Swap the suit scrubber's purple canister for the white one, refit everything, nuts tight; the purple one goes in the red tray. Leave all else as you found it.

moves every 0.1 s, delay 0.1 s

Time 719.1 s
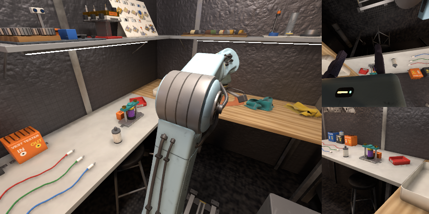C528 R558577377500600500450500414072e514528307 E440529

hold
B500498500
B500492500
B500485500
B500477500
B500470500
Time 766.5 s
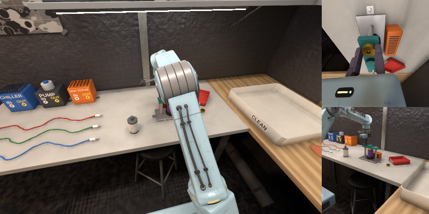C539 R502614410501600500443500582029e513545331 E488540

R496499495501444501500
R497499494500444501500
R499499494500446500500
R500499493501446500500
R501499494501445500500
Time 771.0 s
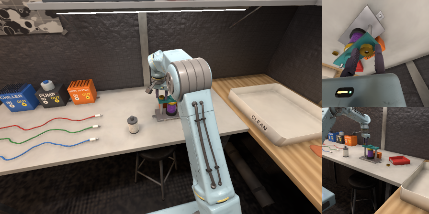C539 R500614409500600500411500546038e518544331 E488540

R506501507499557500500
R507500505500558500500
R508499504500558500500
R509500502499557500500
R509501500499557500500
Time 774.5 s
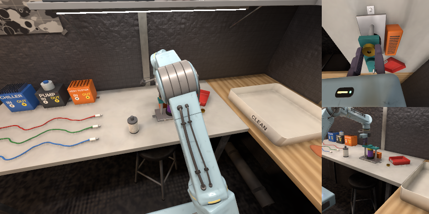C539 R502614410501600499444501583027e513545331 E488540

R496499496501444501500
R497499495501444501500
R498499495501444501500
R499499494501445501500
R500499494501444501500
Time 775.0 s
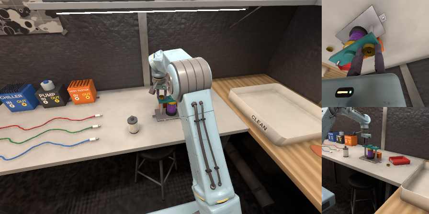C539 R500614407501600499400501491027e520543330 E488540

R502500495501445501500
R503500495501446501500
R504500496501447500500
R504500497501447500500
R505500498501448501500
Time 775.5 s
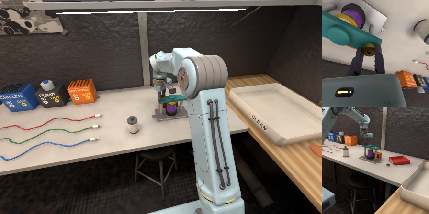C539 R502614404501600500457500410027e528541329 E488540

R505500499500447501500
R505500500500448500500
R505500501501448500500
R505499502500448500500
R505499503500449500500
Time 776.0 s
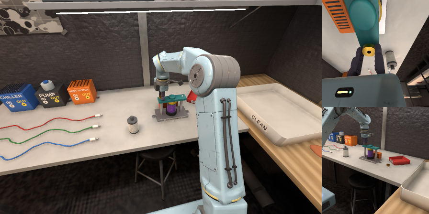C539 R505614404501600500552499414027e535541331 E488540

R504499504501449500500
R503499505500450500500
R502499505500454500500
R502499504500462500500e513506508
R501499503500474500500e514507508
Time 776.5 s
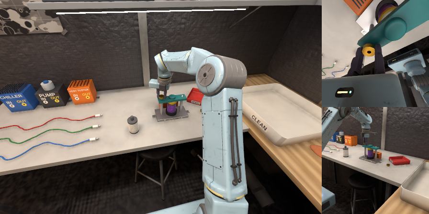C539 R507613407501600501599500486027e542544335 E488540

R501500502499488500500
hold
hold
hold
R500490499500501500500e504499499
R497480499500503500500e504499498
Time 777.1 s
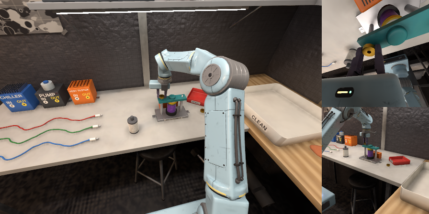C539 R507613407500600500600500497027e545545336 E488540

R489481499500506500500e497499499
R478491498500509500500e488501501
R465504496500513500500
R456515494500515500500
R451523495500516500500
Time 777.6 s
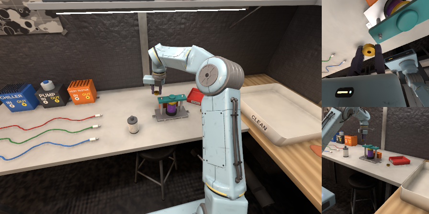C539 R495608406500600500598500479027e537546338 E488540

R452528494500517500500
R458536495500516501500
R467544496501515501500
R480548498501514500500
R490548499500511500500
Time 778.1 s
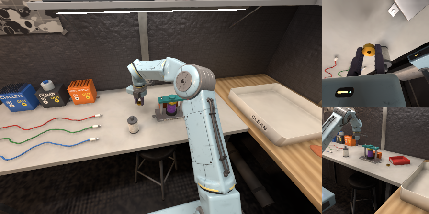C539 R473628403500600500587500451027e524555344 E488540

R496539500500508501500
R499529500500505500500
R501520500
R501515501
R500507500
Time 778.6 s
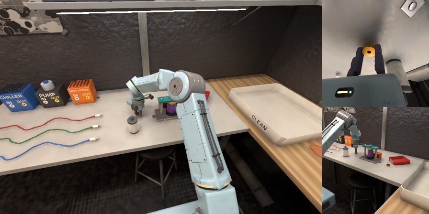C539 R471646403501600500581499442027e522561349 E488540

R500502500
hold
hold
R500501500500500500513
hold
R502500499
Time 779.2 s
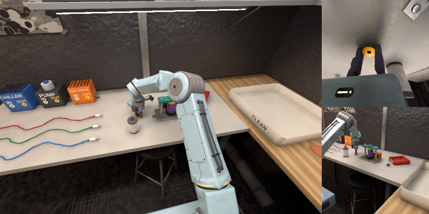C539 R471647403500600500581500442033e522561349 E488540

R503499498
R503499498
hold
hold
hold
R499487500500501500516
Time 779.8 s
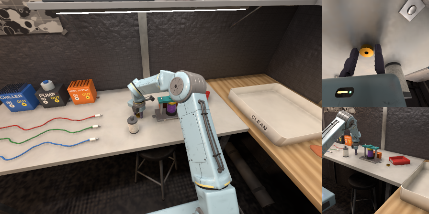C539 R472647402500600500581500442040e523560348 E488540

R500473500500502500500
R501459499500506500500
R504451499500510500500
R512446500500513500500
R523449501500515500500e514480484
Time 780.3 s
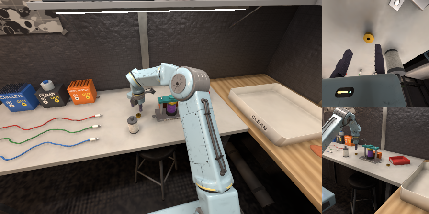C539 R474627402500600500574500433056e525551341 E488540

R536459501499517500500
R546468501499519500500
R552479501500519500500
R555487502500518500500
R556490502500517500500
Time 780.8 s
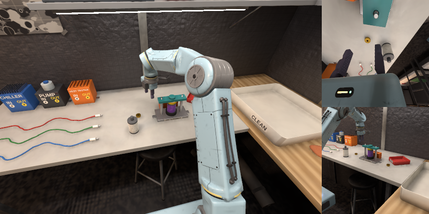C539 R497609403500600500548500412056e537541331 E488540

R553492501500516500500
R541501501500515499500
R529511501499512499500
R515519502500507500500
R506522501500503500500
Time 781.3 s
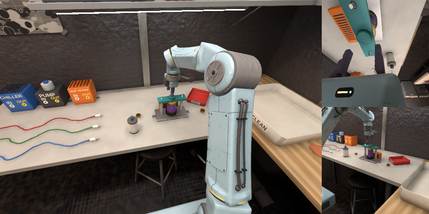C539 R519609403500600500522500403056e545539328 E488540

R500522501500501500500
R499518502
R500511501
hold
hold
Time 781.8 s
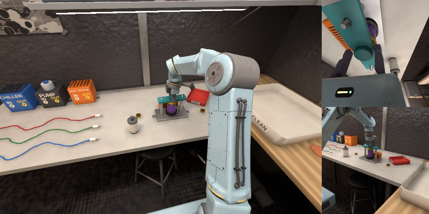C539 R520619404500600500521500402056e545541330 E488540

hold
R500499502500500500460
R499499503500500500460
R499500502500500500460
R500500500500500500460
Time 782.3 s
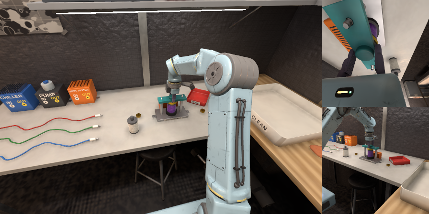C539 R520618405500600500521500402043e545541331 E488540

R500500500500500500490
R500499500500500500490
R500490500500500500490
R500480499
R500474499
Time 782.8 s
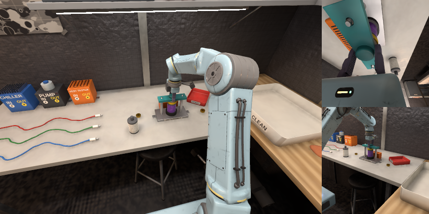C539 R520614405500600500521500402043e545540330 E488540

R501474497
R503482488500501500500
R506493478
R510506466
R512516457
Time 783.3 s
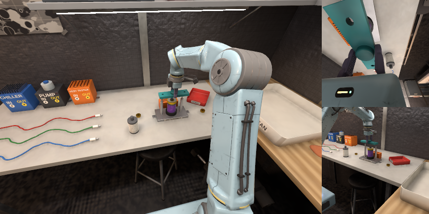C539 R522608395500600500520500402043e546533319 E488540

R513524453
R513529456500501499500
R511537463
R508545471
R505549482
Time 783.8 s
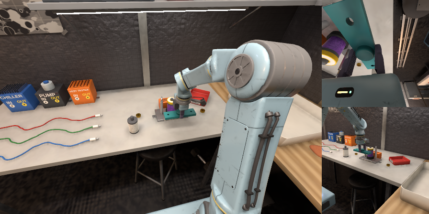C539 R528626374501600500519500402043e547528309 E488540

R503547492
R501537498
R500527499500501501500
R500518499
R500514500500500500500
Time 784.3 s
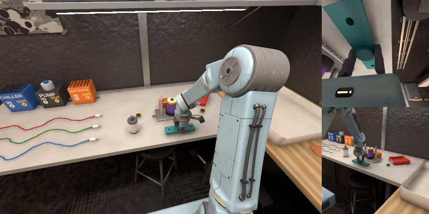C539 R529645371500600500518500402043e548533319 E488540

R500508501
R500503500
hold
hold
R500502500500500500513
R500500500
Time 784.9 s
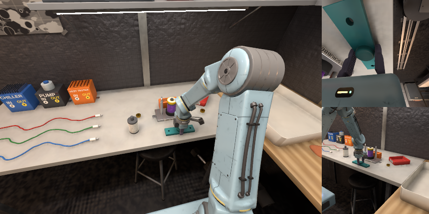C539 R529646371500600500518500402043e548534320 E488540

R501499498
R501498496
hold
hold
hold
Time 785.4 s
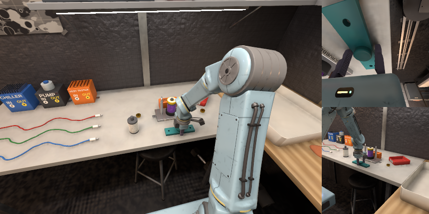C539 R529646370500600500518500402056e548533319 E488540

R500488500500500500512
R500475500
R500464499
R499457501
R497452508500499500500
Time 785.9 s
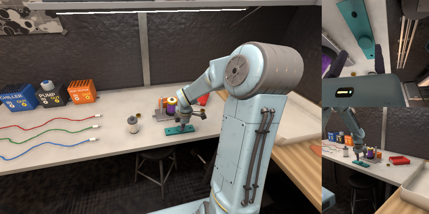C539 R529631370500600500518500402068e547528309 E488540

R495451517
R491458531
R488469542
R486482550499499500500
R486490549
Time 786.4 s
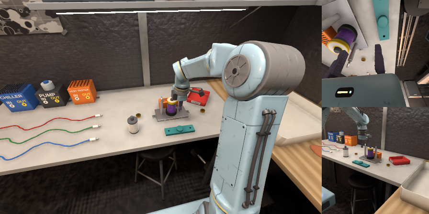C539 R524611388500600500520500402068e546531315 E488540

R488501542
R492510529
R496518516
R498522507
R499521502
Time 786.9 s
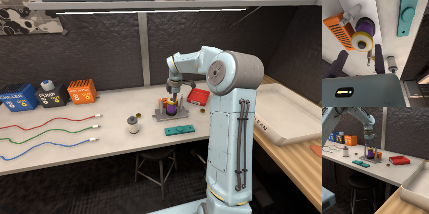C539 R520617402500600500520500402068e545539329 E488540

R500518502
R500511501
hold
hold
R500500500
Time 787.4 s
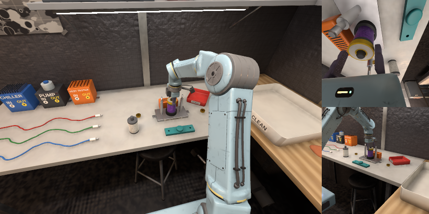C539 R520622403500600500520500402068e545541330 E488540

R500500500500500500485
R500500501
R500500503
hold
hold
hold
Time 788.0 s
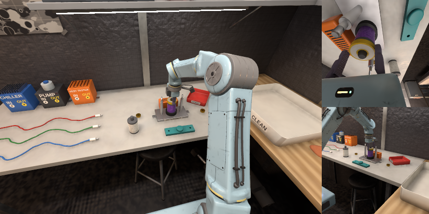C539 R520622403500600500520500402055e545541331 E488540

R500498500
R500489500500499500496
R499479500e502496494
R497471498e501494491
R494469496
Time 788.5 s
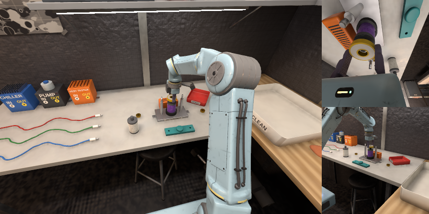C539 R519614403500600500521500402055e545539328 E488540

R482475489
R469485481
R458496474
R453503470
R451507469
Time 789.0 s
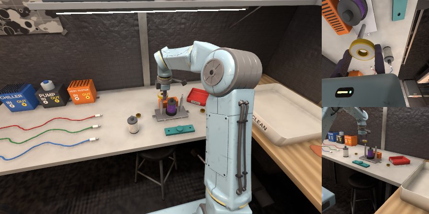C539 R502607392500600500521500402055e538534322 E488540

R450507469
R449507469
R451507470
R455508472
R461511476
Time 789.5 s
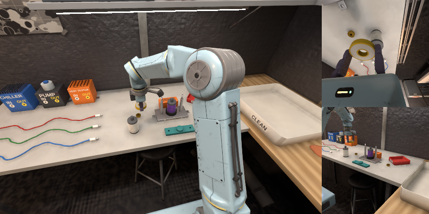C539 R475611376500600500521500402055e527533318 E488540

R474516484
R489519493
R497513498
hold
hold
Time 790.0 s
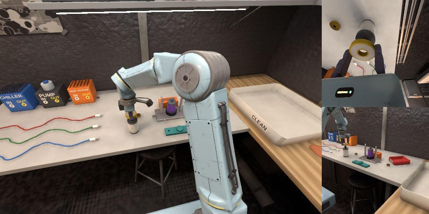C539 R467618371500600500521500402055e523535320 E488540

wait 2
R501501500
R501502500
R501504500
R500505500
R500505500
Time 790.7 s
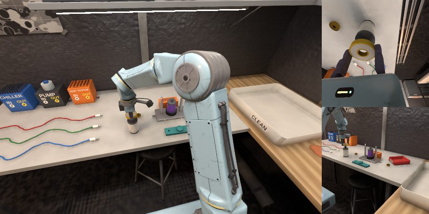C539 R467619371500600500521500402055e523535320 E488540

R500505500
R500505500
R500505500
R500505500
R500505500
